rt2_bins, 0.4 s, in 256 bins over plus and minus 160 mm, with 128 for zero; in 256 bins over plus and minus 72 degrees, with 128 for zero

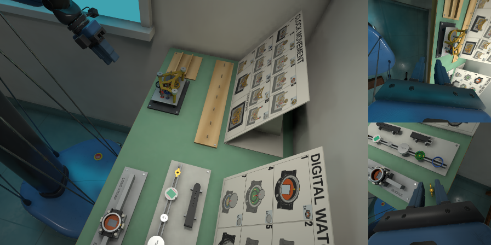R 319 -542 915, 61 19 -77, 29 -96 0, 28. L 297 137 988, 58 -21 -79, 71 -35 61, 27. Base. Camera 478 -520 1520, 8 58 -81, 100 -6 5

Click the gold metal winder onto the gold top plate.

0 128 128 114 128 128 128 210 128 128 128 128 128 128 181 128 128 128
